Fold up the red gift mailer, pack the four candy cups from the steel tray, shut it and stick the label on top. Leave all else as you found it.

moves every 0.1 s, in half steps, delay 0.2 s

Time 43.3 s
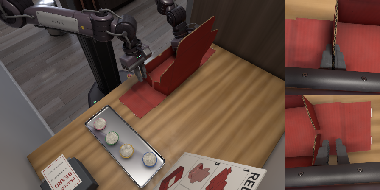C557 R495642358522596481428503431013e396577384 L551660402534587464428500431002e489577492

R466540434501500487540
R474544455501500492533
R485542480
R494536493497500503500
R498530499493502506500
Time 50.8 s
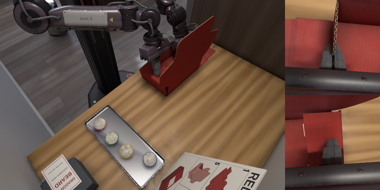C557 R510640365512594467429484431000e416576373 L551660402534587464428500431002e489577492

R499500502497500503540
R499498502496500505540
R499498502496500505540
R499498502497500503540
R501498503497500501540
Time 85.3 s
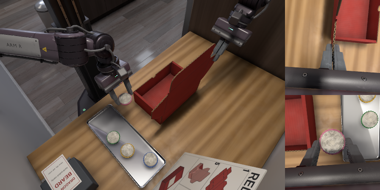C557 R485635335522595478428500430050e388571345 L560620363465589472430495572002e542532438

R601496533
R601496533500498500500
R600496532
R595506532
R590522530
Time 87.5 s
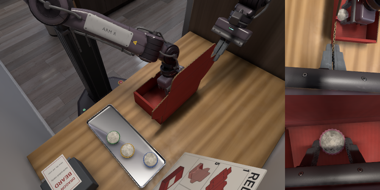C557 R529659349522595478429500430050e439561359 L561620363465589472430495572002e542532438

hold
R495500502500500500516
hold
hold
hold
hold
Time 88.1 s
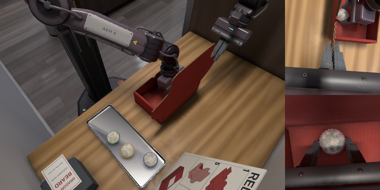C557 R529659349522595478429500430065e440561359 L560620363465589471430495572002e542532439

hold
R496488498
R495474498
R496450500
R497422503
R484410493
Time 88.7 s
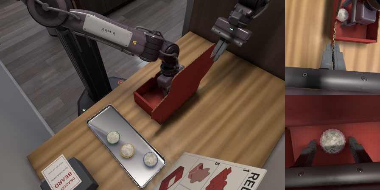C557 R529656349521595478429500430066e436562356 L560620363465589471430495572002e542532439

R462416478e451514467
R439440459
R421474446
R408496441
R405504439
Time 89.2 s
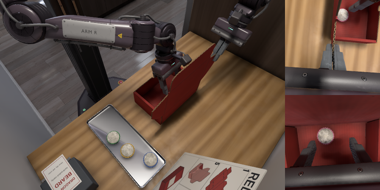C557 R522637345522595478429500430066e423566349 L560620363465589471430495572002e542532439

R407504440e422504473
R409502439e427498473
R409502439e427494478
R408504441e428490480
R408504441e430484481
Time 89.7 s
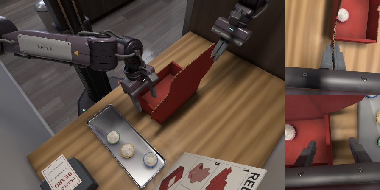C557 R495637326522595478429500430066e395569340 L560620363465589472430495572002e542532439

R408508441e431478482
R418524443e440476482
R433546450
R451554462
R471542476
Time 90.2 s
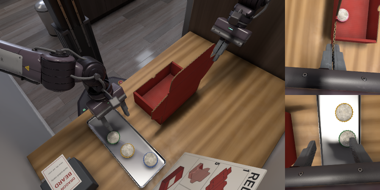C557 R473640311522595478429500430066e379564336 L560620363465589472430495572002e542532438

R485524489
R495508498
hold
hold
hold
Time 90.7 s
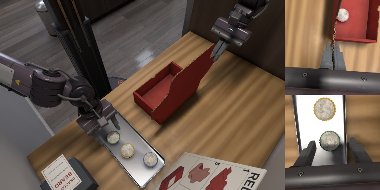C557 R466649304522595478429500430066e375563335 L560620363465589472430495572002e542532438

hold
R498498504
hold
R499498502
R499498502
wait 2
R501506503
R505516504
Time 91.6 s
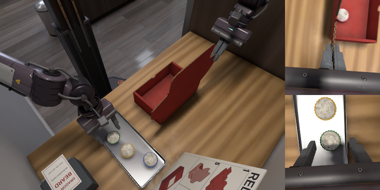C557 R466649305522595478429500430066e375563335 L560620363465589472430495572002e542532438

R505530504
R503540503
R501532503
R501520503
R500508500
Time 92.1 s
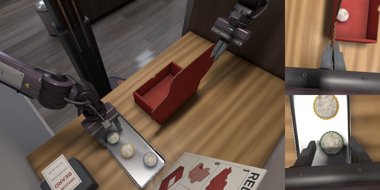C557 R467657305521595478429500430066e378564336 L560620363465589472430495572002e542532438

hold
hold
R497498501500500500482
hold
hold
hold
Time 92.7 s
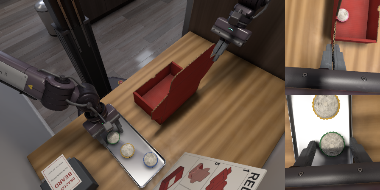C557 R467659305522595478429500430066e379565336 L560620363465589472430495572002e542532438

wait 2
R499496502
R499484502
R499466502
R505438509
R518416519e501496494
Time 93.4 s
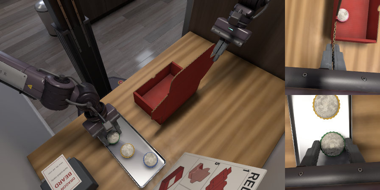C557 R467656305522595478429500430050e378564336 L560620363465589472430495572002e542532438

R538414533
R556426545500502500500
R576452555
R589476556
R593490556
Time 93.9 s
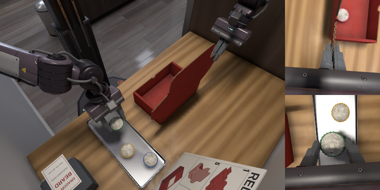C557 R477636313522595478428500430050e385567338 L560620363465589472430495572002e542532438

R593494556500502500500
R593496556e591498513
R592498558e592490511
R586512552e589486512
R576532546e582482513
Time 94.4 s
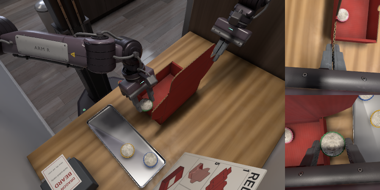C557 R501634327521595478428500431050e404569343 L560620363465589472430495572002e542532438

R546562530501500498500
R517584512
R498580499
R495560498
R494538499
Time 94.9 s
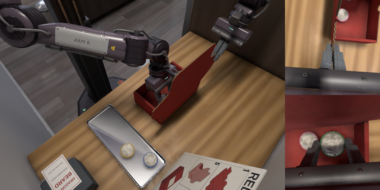C557 R518650338521595478428500431050e424566347 L560620363465589471430495572002e542532439

R496522500
R496514500
R496508500
R497504501
hold
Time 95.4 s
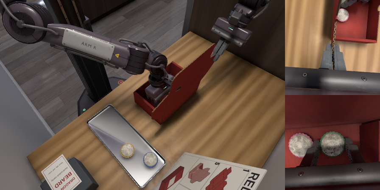C557 R518658337521595478428500431050e426565349 L560620363465589471430495572002e542532439

hold
R496500500500500500516
hold
hold
hold
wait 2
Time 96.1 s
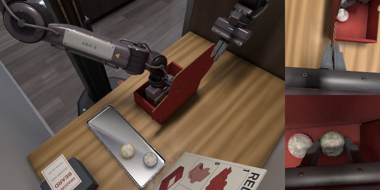C557 R518659337521595478428500431057e426565349 L560620363465589472430495572002e542532439

R497496501
R497482501
R496464500
R497436501
R493414497e480500482
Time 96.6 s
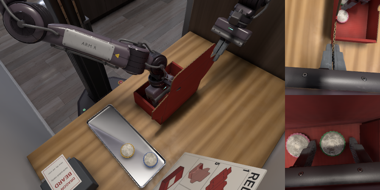C557 R518658337521595478428500431066e425566349 L560620363465589472430495572002e542532439

R477412483e470502480
R457426465e458506481
R436460447
R422488434500498500500
R416500429
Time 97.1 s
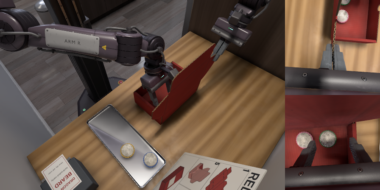C557 R512636332522595478428501431066e412568342 L560620363465589472430495572002e542532439

R416502429
R417504431
R417504431500498500500e443484472
R418506430e445478471
R427512429
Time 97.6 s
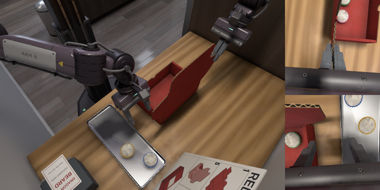C557 R492637314522595478428500430066e396567337 L560620363465589472430495572002e542532439

R459534435500498500500
R493554444
R510548463
R513532482
R508514493
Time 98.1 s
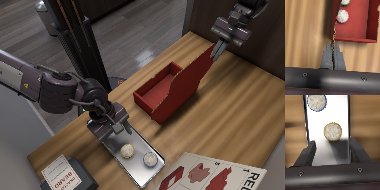C557 R478644296522595478430501429066e388563332 L560620363465589472430495572002e542532439

L497498503
R499498502500500500500
hold
R499498502
R499500502
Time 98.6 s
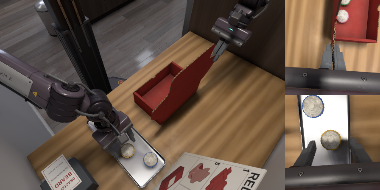C557 R480649293522595478430500429066e391563332 L560620363465589472430495572002e542532438

R499506502
R503516503
R504528502
R504538502
R501534503
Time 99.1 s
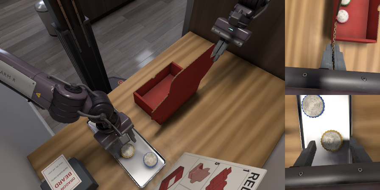C557 R481652293522595479430500429066e393563332 L560620363465589472430495572002e542532438

R498522504
R497508503
hold
hold
hold
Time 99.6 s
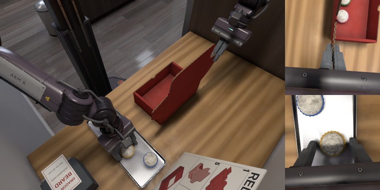C557 R481659293522595479430500429066e396564333 L560620363465589472430495572002e542532438

R497500501500500500482
hold
R499498502
hold
hold
hold
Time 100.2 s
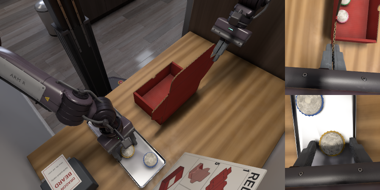C557 R481659293522595479430500429063e396564333 L560620363465589472430495572002e542532438

hold
hold
R499490502
R499474502
R494452504
R488426512
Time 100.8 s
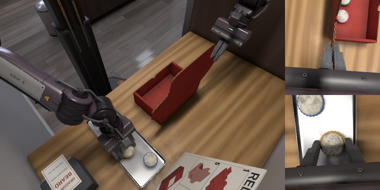C557 R481657293522595479430500429049e396564333 L560620363465589472430495572002e542532438

R483412527e464492492
R483416547500502500500
R503436565
R535468582
R559488588
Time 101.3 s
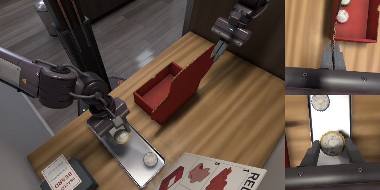C557 R479636303522595478429500429049e386564333 L560620363465589472430495572002e542532438

R566496587500502500500
R567496585500502500500
R564498586e564510523
R562498585e565506521
R562496585e565504525
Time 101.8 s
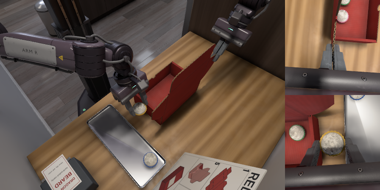C557 R495634324522595478428500430049e396569340 L560620363464589472430495572002e542532438

R564496586500502500500
R565496584
R561508583
R556524576
R540548556
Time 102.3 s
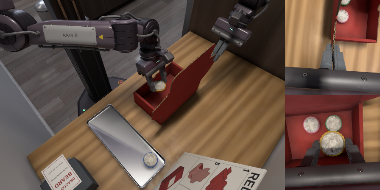C557 R515635351521595478428500431049e417569350 L560620363465589471430495572002e542532438

R518576528
R501584507501500498500
R496570498
R496546498e523490508
R496528500
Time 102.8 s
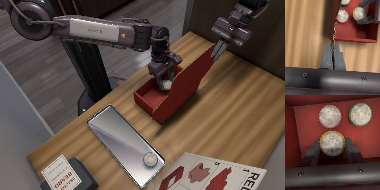C557 R521653358521595478427500431049e428567354 L560620363465589472430495572002e542532438

R495518498
R496512500
R497506501
hold
hold
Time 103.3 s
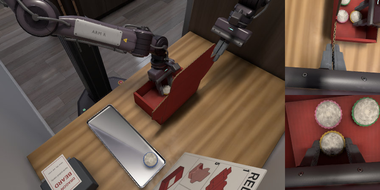C557 R521659358521595478427500431049e430566356 L560620363465589472430495572002e542532438

hold
hold
hold
R495500498
hold
hold
R496500500
hold
R496500500500500500517
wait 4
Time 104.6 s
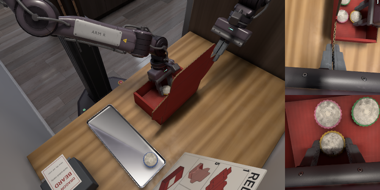C557 R520659358522595478428500431055e429566355 L560620363465589471430495572002e542532438

hold
R497488501
R497472501
R497450501
R497422501
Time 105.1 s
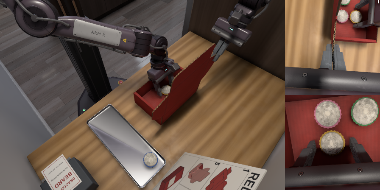C557 R520658358521595478428500431066e429566355 L560620363465589471430495572002e542532438

R487410485
R469418462500502500500
R451444438500504500500e454510475
R439476422499506502500e450504470
R431496411499506502500e443502470
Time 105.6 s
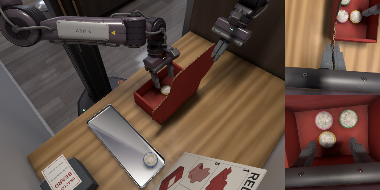C557 R516637353522595478427501432066e420569350 L560620363465589471430495572002e542532438

R429502410500506500500
R431504411
R431504411500504500500
R431502411500506500500
R430502413500506500500e455484473
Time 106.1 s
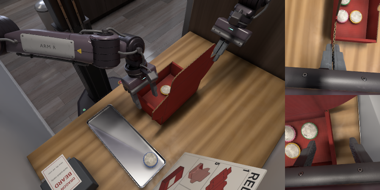C557 R496637326520595476424500435066e400569341 L560620363465589472430495572002e542532438

R436504409500506500500e464480468
R446508405500506500500e478480470
R481516408e512482475
R527530418500504500500e559482476
R557536427
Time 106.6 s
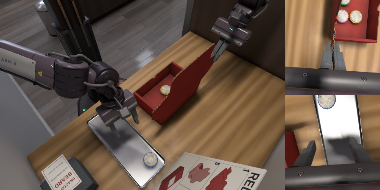C557 R482639303519595476421500439066e390565335 L560620363465589472430495572002e542532438

R567536434499504502500
R559530448
R539518467
R521508483
hold
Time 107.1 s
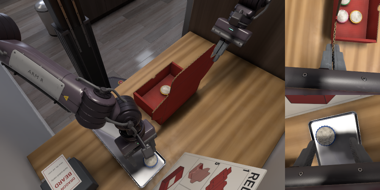C557 R498649283517595476419500442066e416558331 L560620363464589472430495572002e542532438

hold
hold
hold
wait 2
R498498504
hold
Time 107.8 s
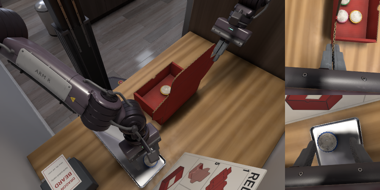C557 R499649283518595475419500442066e418558331 L560620363465589472430495572002e542532439

R498498504
hold
hold
R499500502
R500508504
R503518508
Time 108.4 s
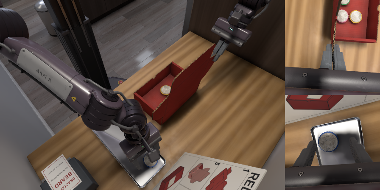C557 R499649283518595475419500442066e418558332 L560620363465589472430495572002e542532439

R505524509
R503528508
R501526507
R500518504
R498510504
